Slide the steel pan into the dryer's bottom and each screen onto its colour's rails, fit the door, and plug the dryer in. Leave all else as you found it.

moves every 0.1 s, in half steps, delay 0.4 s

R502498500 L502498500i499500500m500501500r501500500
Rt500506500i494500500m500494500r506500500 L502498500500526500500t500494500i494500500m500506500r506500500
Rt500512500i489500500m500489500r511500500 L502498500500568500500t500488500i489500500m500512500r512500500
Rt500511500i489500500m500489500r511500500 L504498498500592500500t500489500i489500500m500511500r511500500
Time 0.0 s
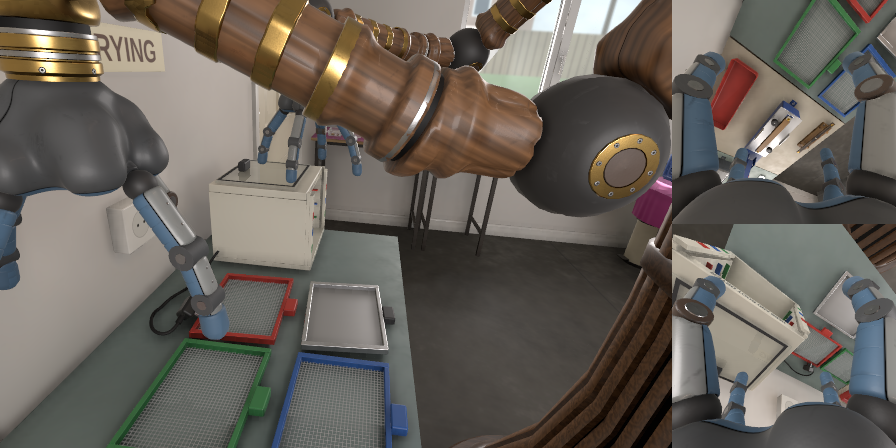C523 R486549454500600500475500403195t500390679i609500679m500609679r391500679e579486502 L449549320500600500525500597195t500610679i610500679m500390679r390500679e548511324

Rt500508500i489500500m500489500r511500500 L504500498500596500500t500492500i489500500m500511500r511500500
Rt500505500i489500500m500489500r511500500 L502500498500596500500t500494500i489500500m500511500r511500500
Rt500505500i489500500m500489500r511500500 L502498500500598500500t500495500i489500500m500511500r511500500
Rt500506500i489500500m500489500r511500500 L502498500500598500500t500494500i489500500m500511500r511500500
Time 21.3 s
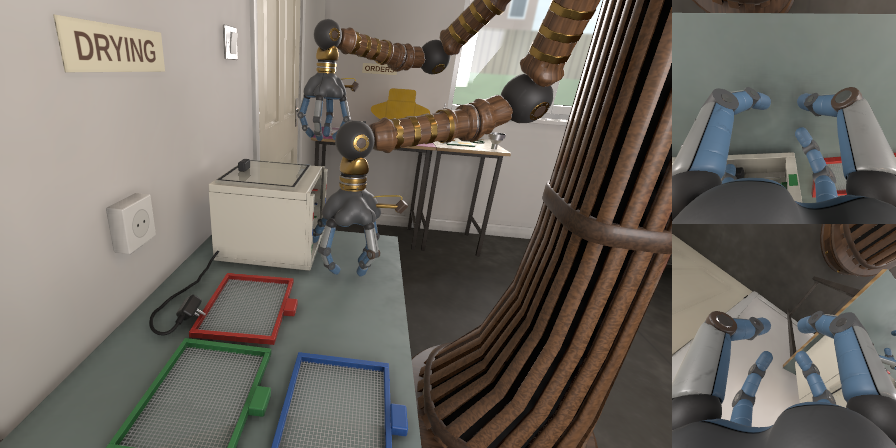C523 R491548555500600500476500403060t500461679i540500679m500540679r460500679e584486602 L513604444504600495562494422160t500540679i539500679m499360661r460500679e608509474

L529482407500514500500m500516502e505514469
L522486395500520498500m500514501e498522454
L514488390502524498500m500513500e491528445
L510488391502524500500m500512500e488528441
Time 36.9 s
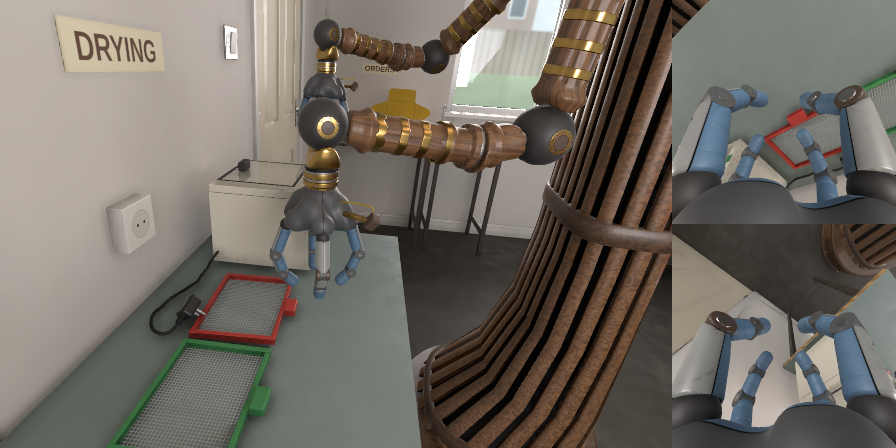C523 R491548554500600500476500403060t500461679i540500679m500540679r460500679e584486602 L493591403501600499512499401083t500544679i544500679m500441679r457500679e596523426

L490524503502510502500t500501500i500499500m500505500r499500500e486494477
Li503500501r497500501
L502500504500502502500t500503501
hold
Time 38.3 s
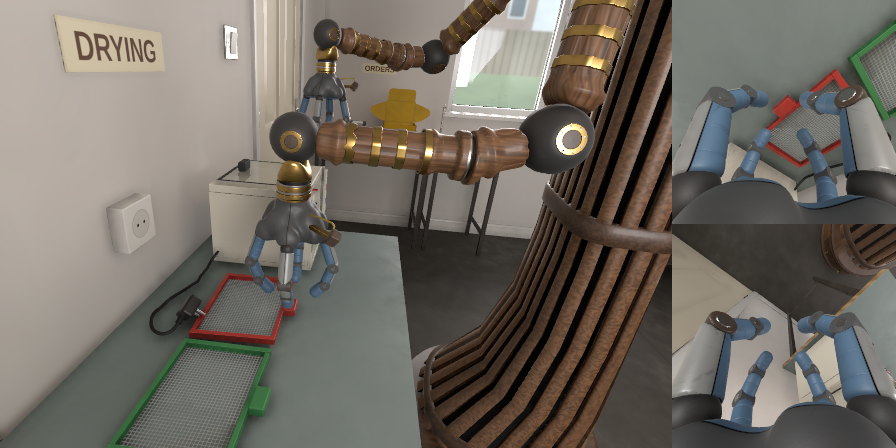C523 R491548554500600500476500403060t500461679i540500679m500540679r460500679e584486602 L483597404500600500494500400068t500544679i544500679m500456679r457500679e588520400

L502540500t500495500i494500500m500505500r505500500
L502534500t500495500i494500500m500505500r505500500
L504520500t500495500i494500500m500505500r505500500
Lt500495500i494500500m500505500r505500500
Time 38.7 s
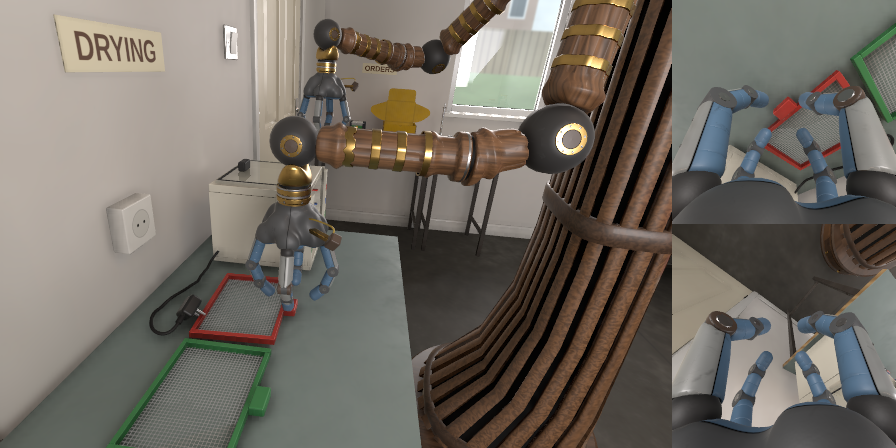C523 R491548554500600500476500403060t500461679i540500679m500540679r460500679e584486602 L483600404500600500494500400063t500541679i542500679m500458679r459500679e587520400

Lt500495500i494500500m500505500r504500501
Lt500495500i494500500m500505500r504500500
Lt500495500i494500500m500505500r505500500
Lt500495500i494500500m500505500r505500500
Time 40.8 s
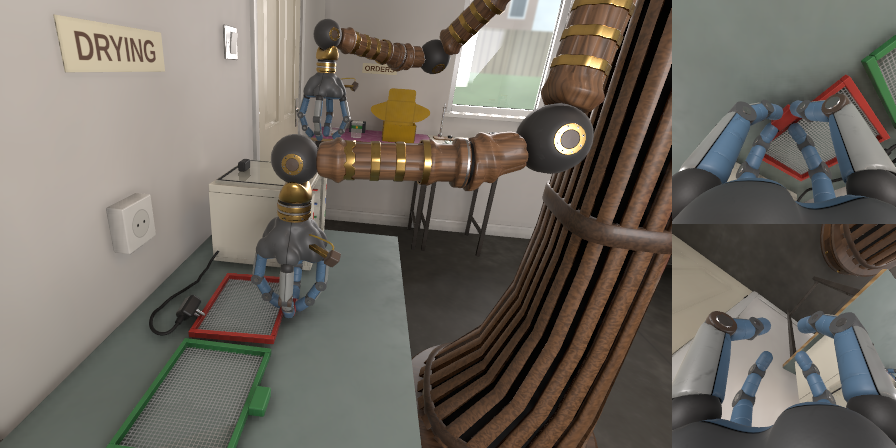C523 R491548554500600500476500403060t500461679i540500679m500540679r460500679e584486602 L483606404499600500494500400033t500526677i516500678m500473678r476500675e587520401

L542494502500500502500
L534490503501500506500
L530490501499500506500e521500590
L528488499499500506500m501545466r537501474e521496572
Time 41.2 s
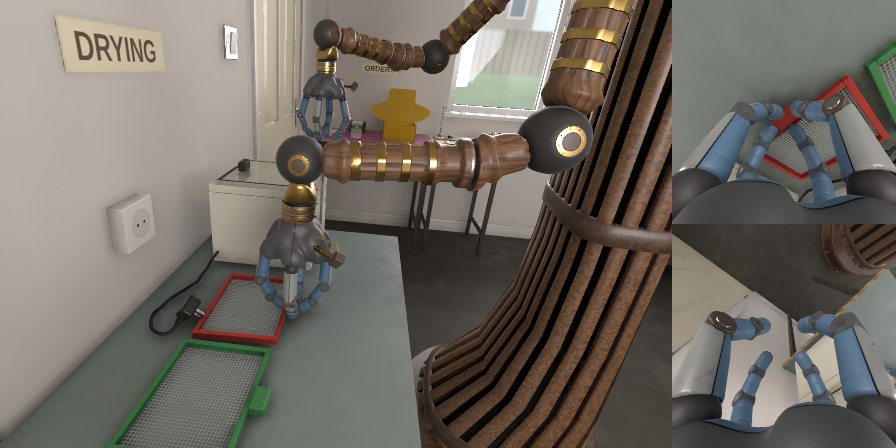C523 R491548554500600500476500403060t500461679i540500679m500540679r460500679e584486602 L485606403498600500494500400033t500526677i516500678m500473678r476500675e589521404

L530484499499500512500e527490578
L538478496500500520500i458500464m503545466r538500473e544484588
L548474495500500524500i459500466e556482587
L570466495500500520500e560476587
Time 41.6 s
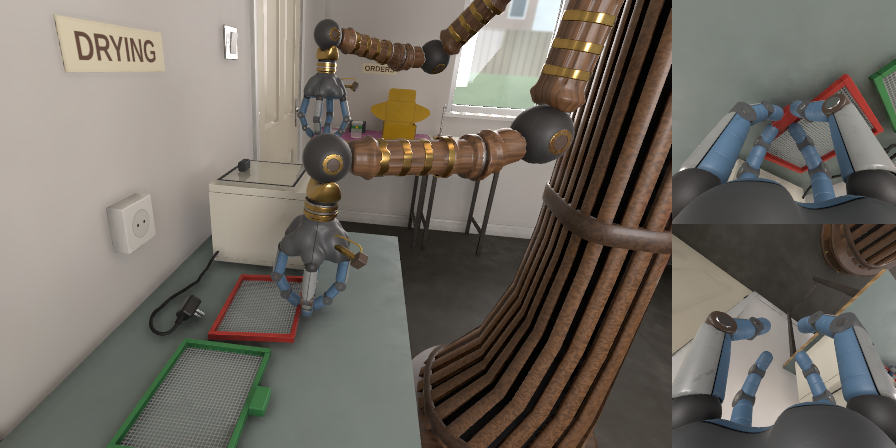C523 R491548555500600500476500403060t500461679i540500679m500540679r460500679e584486602 L492604404492600501494501400033t500525677i514500677m499473678r476500676e597523428

L592458495499502514500e558468587
L600458495e553466575
L600460497500502500500i460501467m505545466r538500471e546468562
L595460507500504498500e546466560
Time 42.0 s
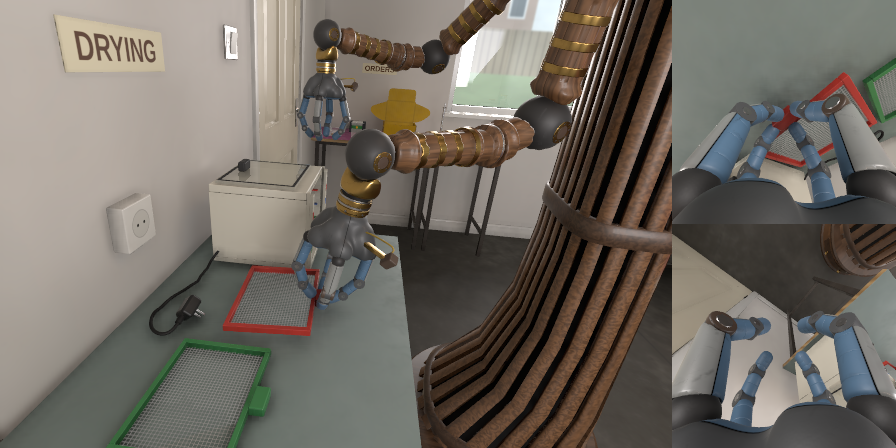C523 R491548554500600500476500403060t500461679i540500679m500540679r460500679e584486602 L501599403476597502494501400033t500525677i513500676m498473678r476500677e607519448

L590458522e550460562
L573462551500502500500e552452563
L550466578500502500500e550446566
L527472596t500469479i461501468m506545465r538499471e542444562
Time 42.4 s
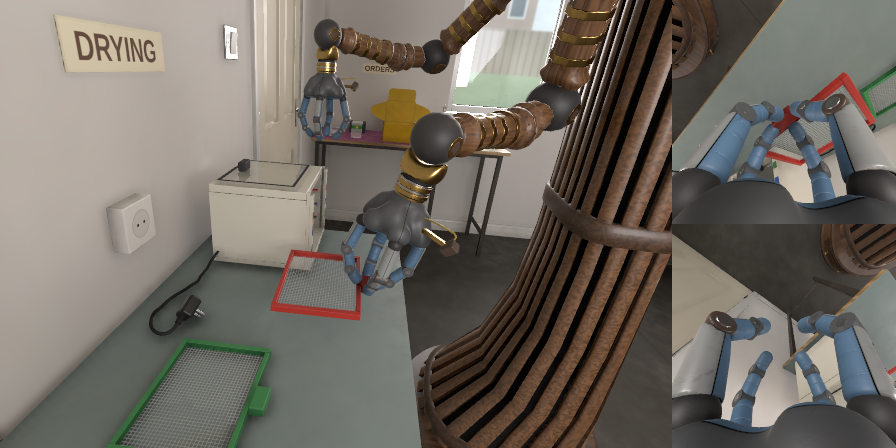C523 R491548555500600500476500403060t500461679i540500679m500540679r460500679e584486602 L522590402472596502492500400033t500525677i513500676m498473678r476500677e620512466

L512476603e527438570
L506480604e519434571
L506480602e511426571
L506480602e510422567
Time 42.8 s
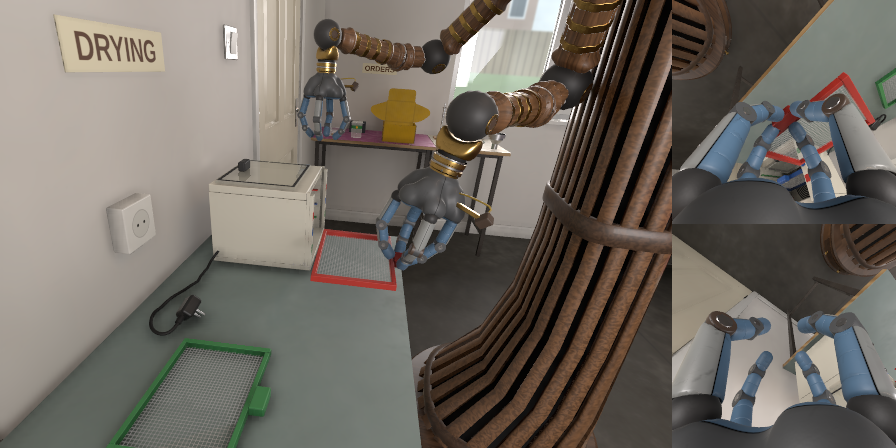C523 R491548555500600500476500403060t500461679i540500679m500540679r460500679e584486602 L536581415472596502490500401033t500525677i513500676m498473678r476501677e632501480

L508480602e516422559
L507480600e508418560
L505480596e507422552
L503482578e509440533
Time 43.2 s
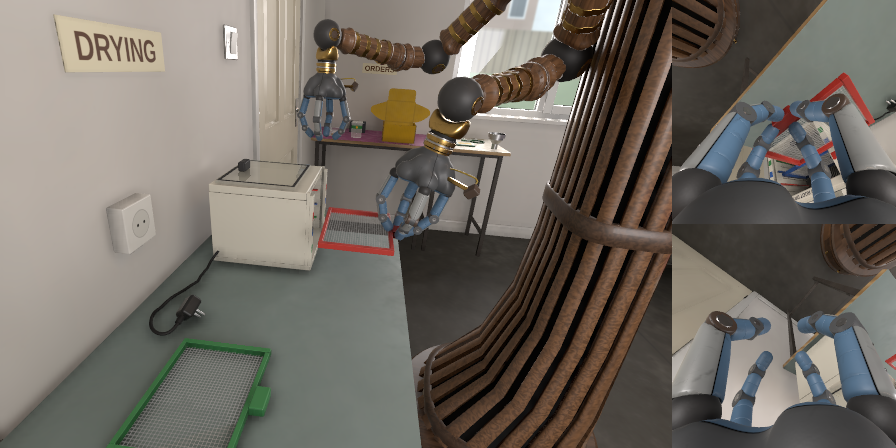C523 R491548555500600500476500403060t500461679i540500679m500540679r460500679e584486602 L538577439472596502490500401033t500525677i513500676m498473677r477500677e638486496

L503488556i461501469m507546465r538498471e515466515
L505494528e512488501
L503496508
hold
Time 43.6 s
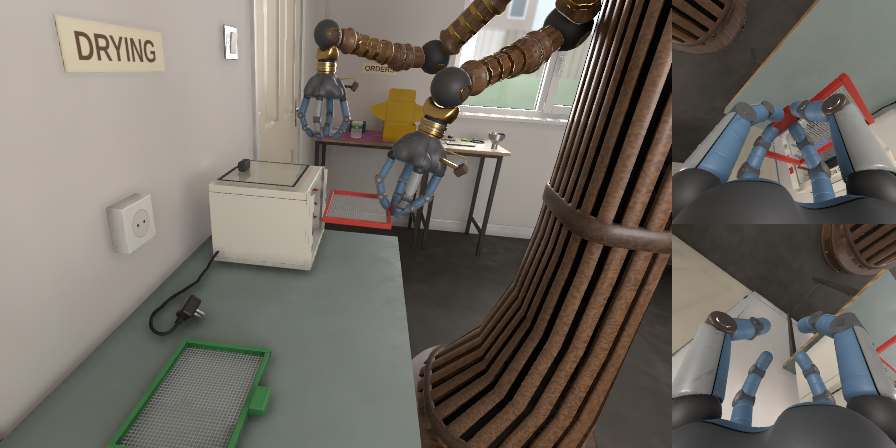C523 R491548555500600500476500403060t500461679i540500679m500540679r460500679e584486602 L539573461472596502490500401033t500525677i513500676m498473677r477500677e640468509

hold
hold
hold
L502500496i462501470m507546464
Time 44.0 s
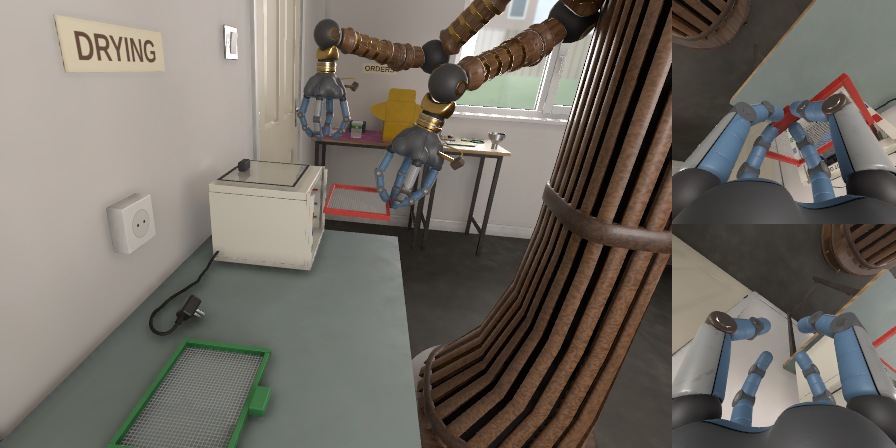C523 R491548555500600500476500403060t500461679i540500679m500540679r460500679e583486602 L539571467472596502490499401033t500525677i514500676m499473678r477500677e643463511

L501500494
hold
hold
hold
L488498497500502498500
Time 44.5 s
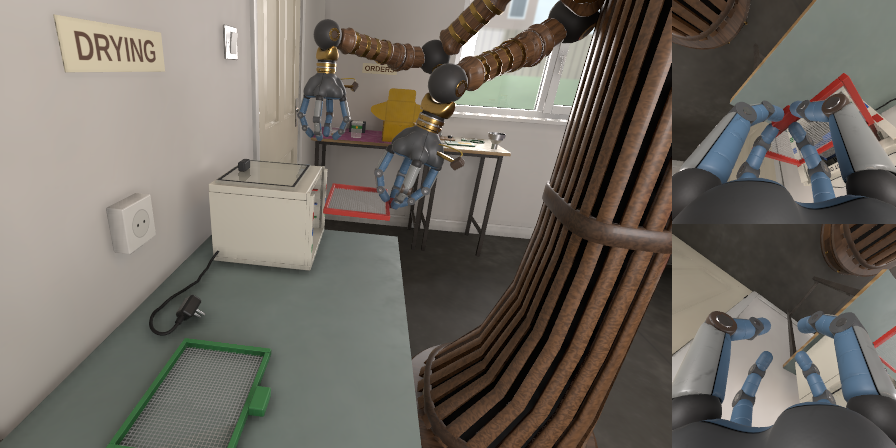C523 R491548555500600500476500403060t500461679i540500679m500540679r460500679e584486602 L539572467472596502490500401033t500525677i514500676m499473678r477500677e643463511

L474498498e475528490
L466500497502500498500e486544479
L464500499t500468478i462501471m508546463e493550471
L464500499e493552467
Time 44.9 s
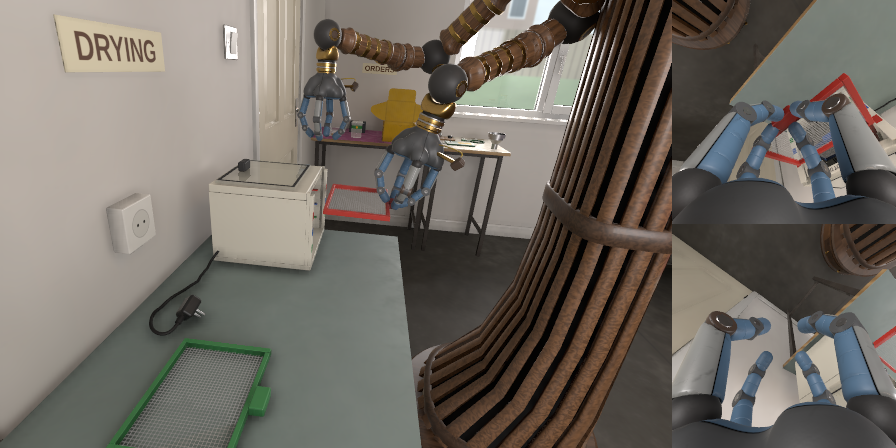C523 R491548555500600500476500403060t500461679i540500679m500540679r460500679e583486602 L539572467473596503490500401033t500525677i514500676m499473678r477500677e643463510

L462500502e491552465
L456500504e482554463
L450500503e476558460
L442502503e464558459
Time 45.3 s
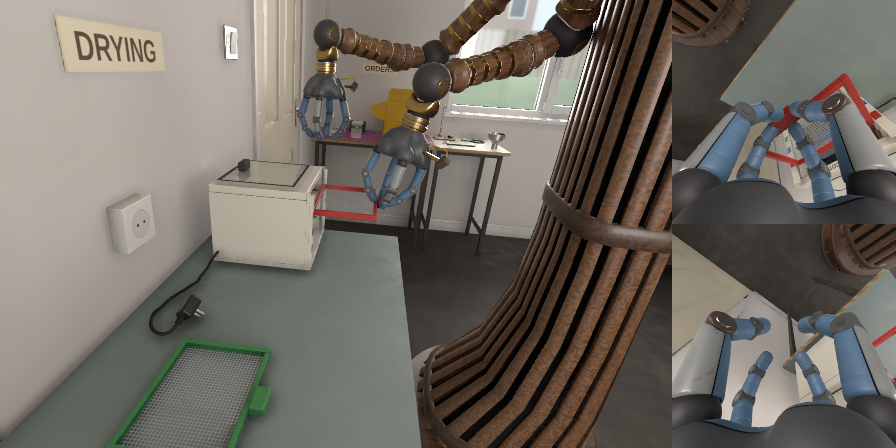C523 R491548555500600500476500403060t500461679i540500679m500540679r460500679e583486602 L531572467475597503489500401033t500525677i514500676m499473678r477500677e640471507

L436500504e450542477
L440498504i463501472r537498472e445526491
L452498503e451516497
L474498500
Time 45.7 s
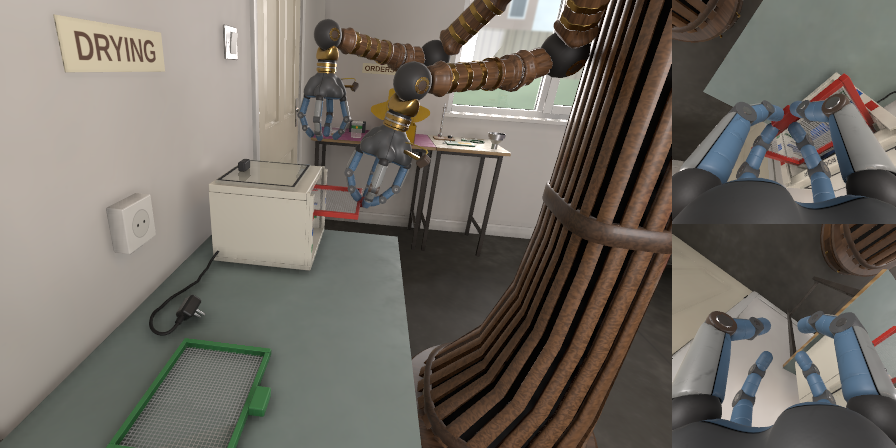C523 R491548555500600500476500403060t500461679i540500679m500540679r460500679e584486602 L520572468475597503489500401033t500525677i514500676m500473678r477500677e637483499

hold
hold
hold
Lt500488491i484501489m505526483r514499489
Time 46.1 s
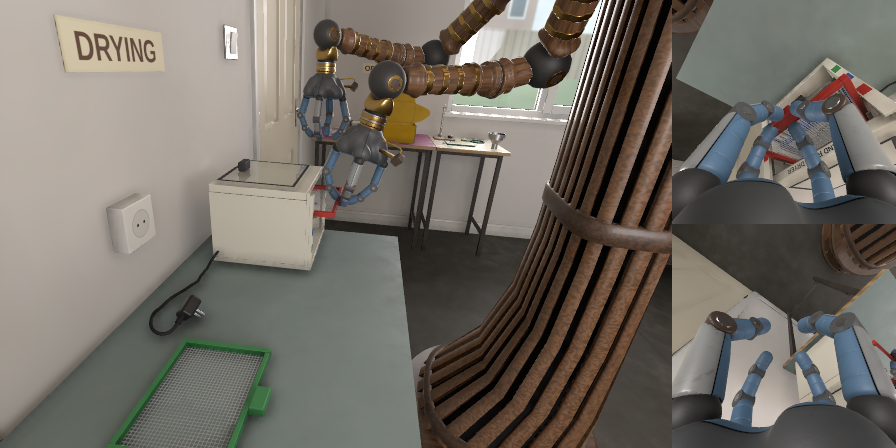C523 R491549555500600500476500403060t500461679i540500679m500540679r460500679e584486602 L508573470475597503489500401033t500525677i514500676m500473678r477500677e626490496

Lt500512496i508500500m500492499r491500499
Li509500500m500480506
Lt500512496i509497500m500480506r491499499
L502500498500500500500t500510502i509499499m500480505r489500500
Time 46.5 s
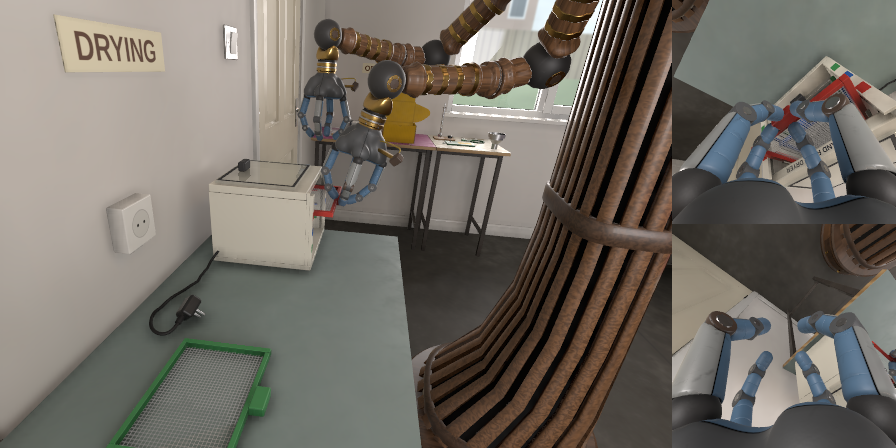C523 R492548555500600500476500403060t500461679i540500679m500540679r460500679e584486602 L508572470474597503489500401033t500525677i514500676m500473678r477500677e626490495

Lt500504505i509500500m500479504r489500503
Lt500500506i512501503m500479503r493500504
Lt500497503i514501504m500479501
Li510500503m500478500r500500501
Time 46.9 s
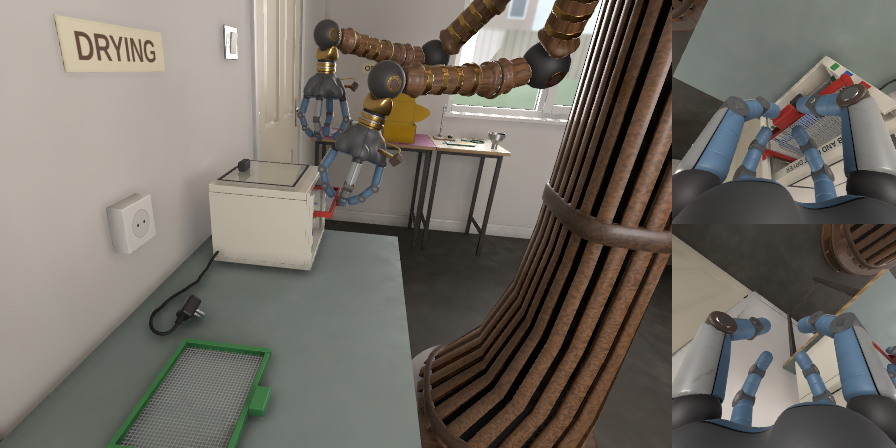C523 R491548555500600500476500403060t500461679i540500679m500540679r460500679e584486602 L508572470474597503489500401063t500539672i522499675m500456682r468500675e626490495

Lm500478498
Lm500478497
Lm500479496
L504494496m500479494
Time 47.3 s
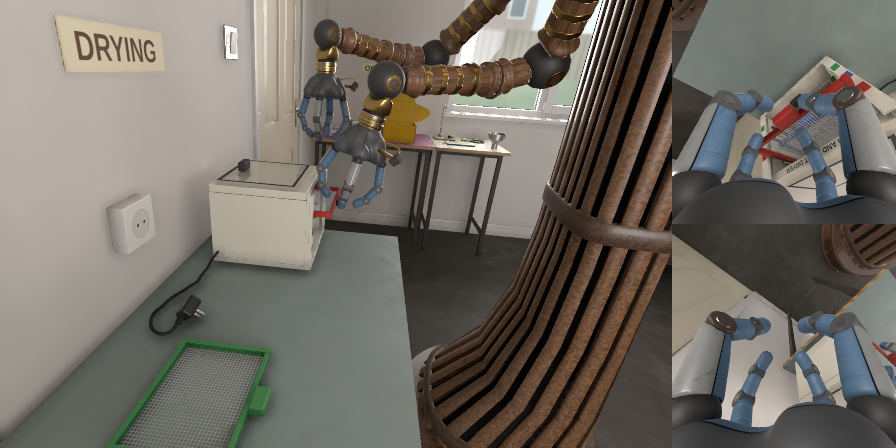C523 R491548555500600500476500403060t500461679i540500679m500540679r460500679e584486602 L508573470474597503489500401090t500540678i536500678m500431685r459500679e626490495

L505476493500498498500m500479493
L513462489502492498500m500479492
L528474475501480494500m500480491e496476524
L541496462503472490500m500480489e491470531
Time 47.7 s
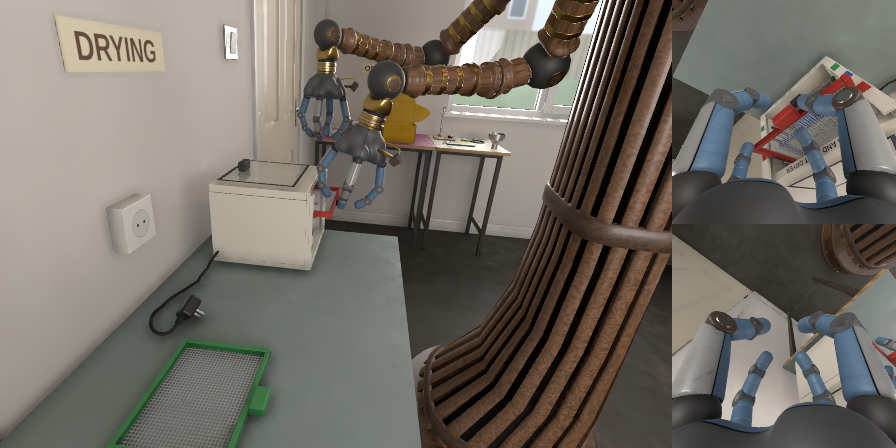C523 R491548555500600500476500403060t500461679i540500679m500540679r460500679e584486602 L508572470474597503489500401117t500540678i539500679m500403682r460500679e626490495

L546506457503466490500m500482489e494482519
L550508455503464488500m500485490e506504497
L550508455503466488500e500504498
L548508453503466488500e500504496
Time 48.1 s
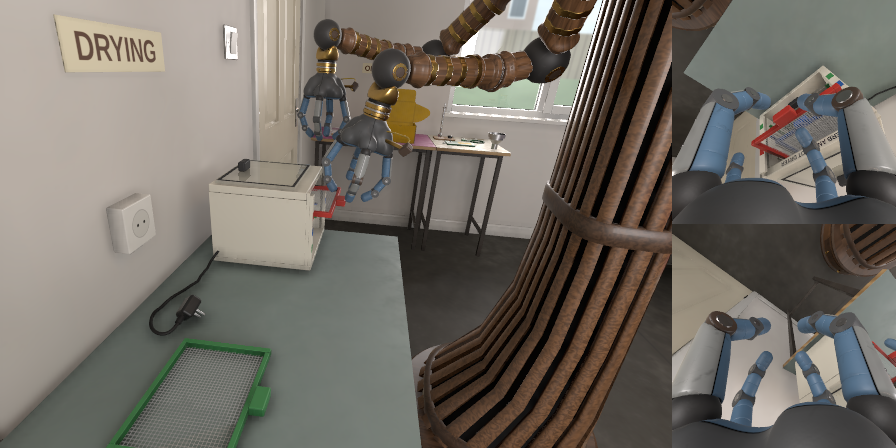C523 R491548555500600500476500403060t500461679i540500679m500540679r460500679e584486602 L512567466477597501500501400142t500540678i539500679m500378672r460500679e626487498

L550510455503466488500e501510490
L550508455503466488500
L548508455503466488500
L544512458503466488500e482504500
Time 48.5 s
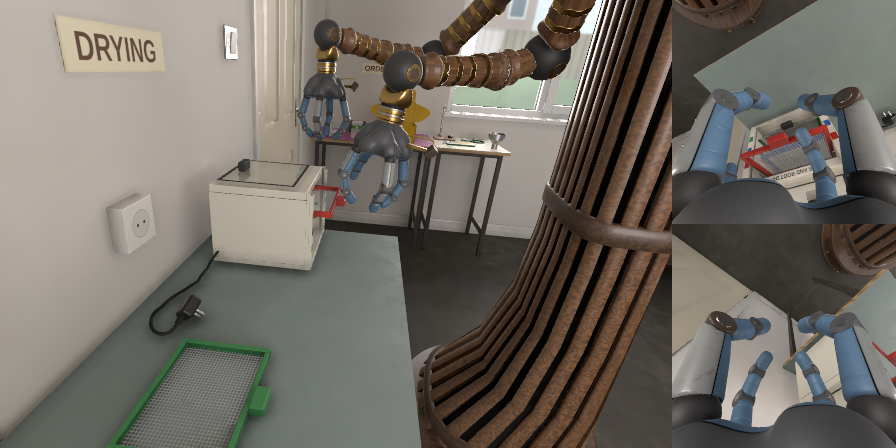C523 R491548555500600500476500403060t500461679i540500679m500540679r460500679e584486602 L523569456486599499527503404159t500540678i539500679m500361661r460500679e627485500

L533528463503472490500e490522481
L513540471503480492500e480526480
L474530484502488496500e458524486
L442512499e445524487
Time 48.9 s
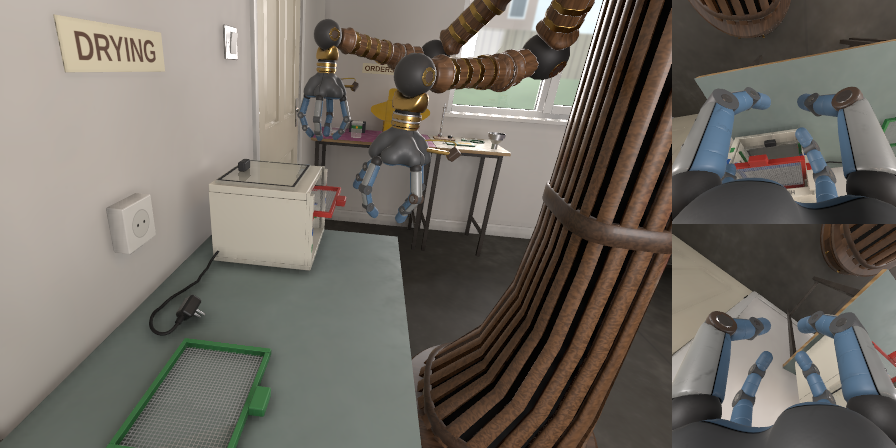C523 R491548555500600500476500403060t500461679i540500679m500540679r460500679e584486602 L534571447495600499552502414160t500540678i539500679m500360661r460500679e626485500

L428502505e449532475
L428500507e464544455
L438500504m500499499e466538459
L450498503
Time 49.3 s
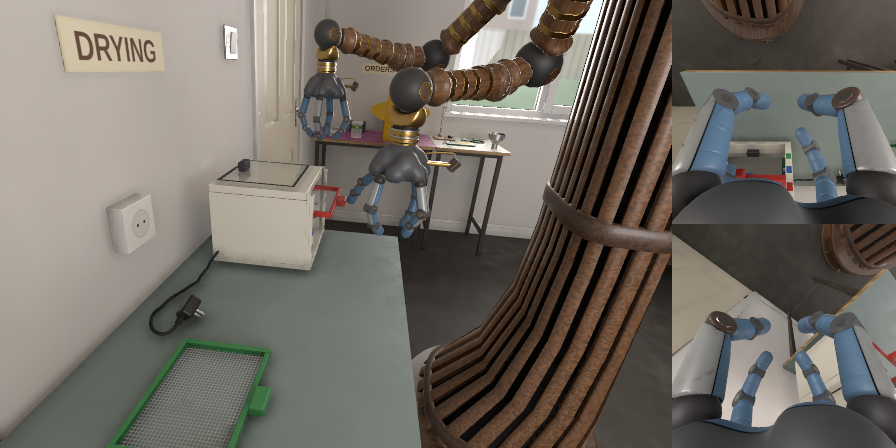C523 R491548554500600500476500403060t500461679i540500679m500540679r460500679e584486602 L533578442500600500563500422160t500540678i539500679m500361661r460500679e621490497

L462498502e472518479
L474498500m500499499e484518477
L488500499e493512485
hold
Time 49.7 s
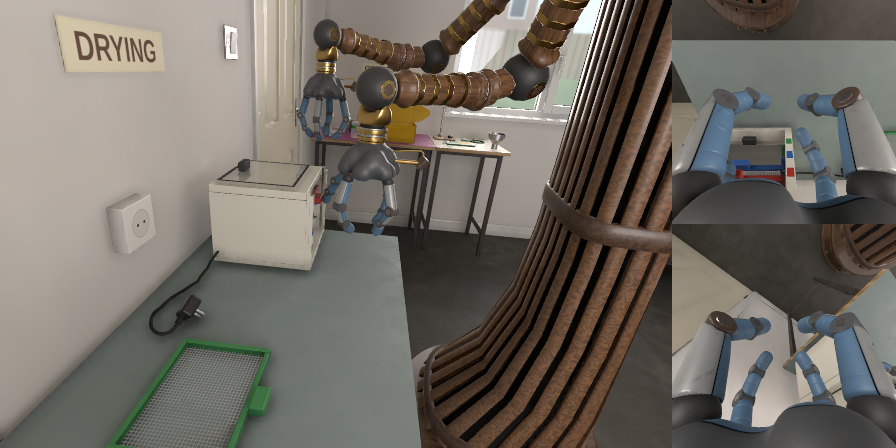C523 R491548555500600500476500403060t500461679i540500679m500540679r460500679e584486602 L518578444500600499563499422159t500540678i539500679m500361661r460500679e612498490

hold
hold
L514492479t500504500i504500500m500536517r497500500
L524488456m500541517
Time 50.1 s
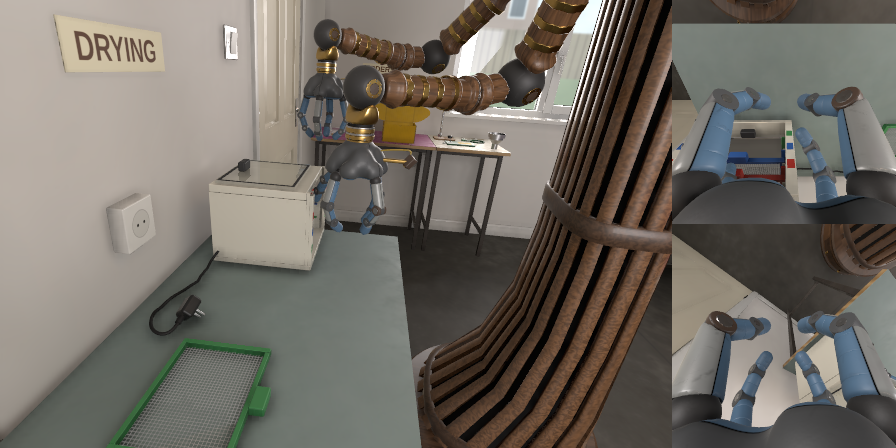C523 R491548555500600500476500403060t500461679i540500679m500540679r460500679e584486602 L512578444500600500563500422159t500540678i539500679m500361661r460500679e608501486

L522494432500506500500m500536513e496518474
L512504413500512500500i502500500m500522504e482530458
L493518404500516500500m500516501e470542439
L477526404500520500500m500514500e462546421
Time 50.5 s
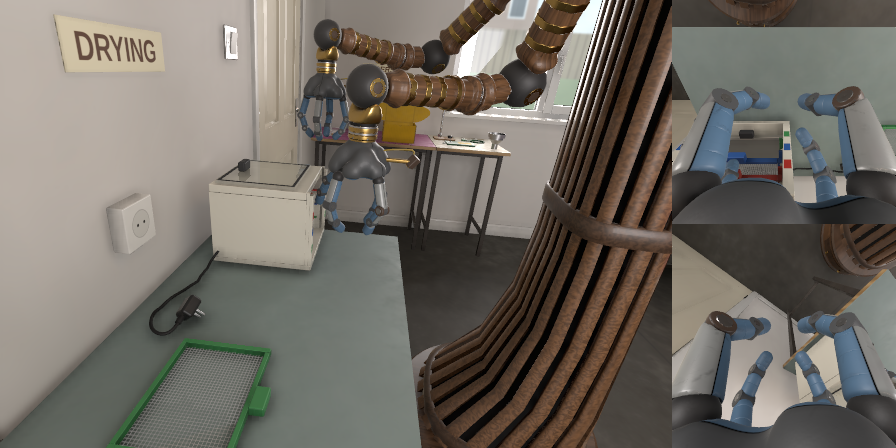C523 R491548555500600500476500403060t500461679i540500679m500540679r460500679e584486602 L514577441500600500563500422143t500542678i541500679m500379671r458500679e609501485

L471528406500522500500m500513500e462544413
L469526406500522500500m500513500e465542407
L469522406500522500500m500513500e466540399
L465518409500522502500m500513500e470534392
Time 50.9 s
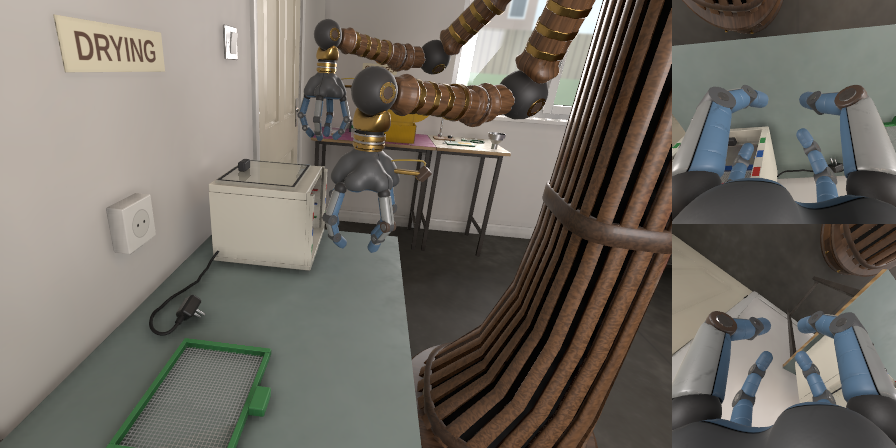C523 R491548555500600500476500403060t500461679i540500679m500540679r460500679e584486602 L514579423499600500555500416113t500544679i544500679m500411678r457500679e606507476

L464514415500520502500m500513500e478528390
L467510423500518502500m500512500
L470508433502516502500m500512500
L472506440502514502500m500511500
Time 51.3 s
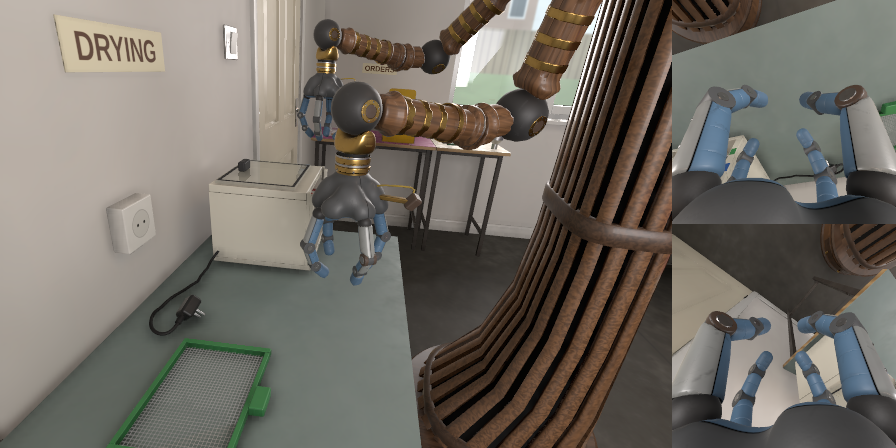C523 R491548555500600500476500403060t500461679i540500679m500540679r460500679e584486602 L507585402501600500539499408097t500544679i544500679m500427678r457500679e598517456

L475504446500512502500m500511500
L473504446500514504500m500511500e495496384
L466504437502516504500t500498500i496500499m500502500r503500499e482488393
L457502428502518504500t500500501i500501500m500500501r499500500e469478384
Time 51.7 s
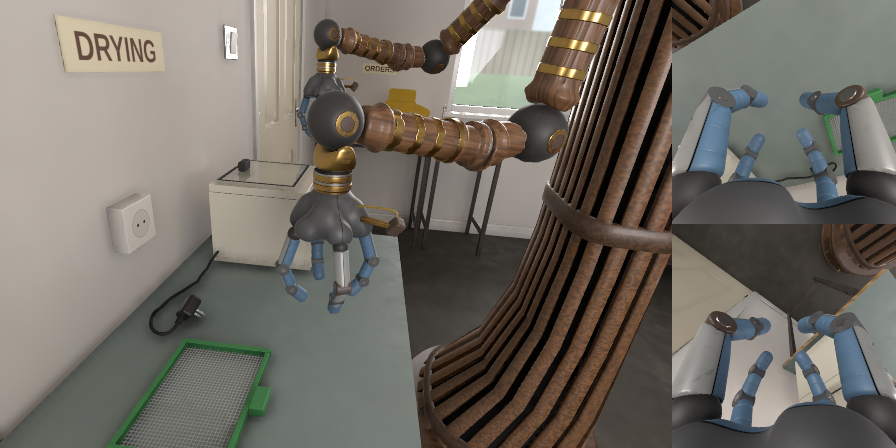C523 R491548554500600500476500403060t500461679i540500679m500540679r460500679e584486602 L499588386501600500526499403082t500544679i544500679m500442678r457500679e595522429

L456504418500520502500t500501500i501500500m500504500
L456506414500522502500t500501500m500505500
L456508416500522504500m500505500
L458510422500520504500
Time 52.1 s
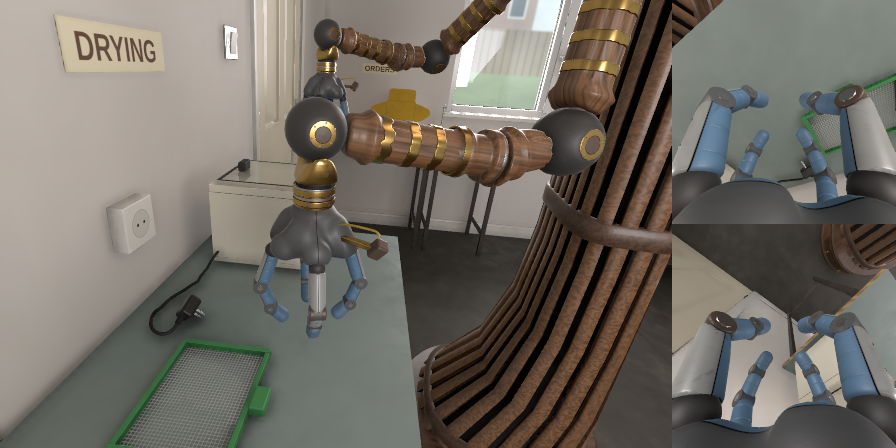C523 R491548554500600500476500403060t500461679i540500679m500540679r460500679e584486602 L492589372501600500515500401072t500543679i542500678m500451679r458500678e593522402

L471520445500518502500
L485532473500514502500
L497524492500508502500
L502508502
